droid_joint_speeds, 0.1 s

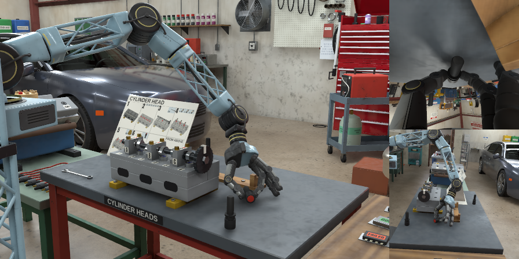R joints 27 71 -29 80 -16 43 35, 452 -651 32, -52 -38 -77, 50 -86 9, 23, tips 0 -25 175, 30 98 176, 0 21 177, -30 94 176. Torso joints 609. Camera -808 -1011 524, 89 39 -21, 40 -92 0

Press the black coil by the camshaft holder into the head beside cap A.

[0.00, 0.01, 0.00, 0.01, 0.00, -0.02, 0.01, 0.95, 0.000, 0.000, 0.000, 0.000, 0.000, 0.000, 0.000, 0.000, 0.000, 0.000, 0.000, 0.000, 0.000]
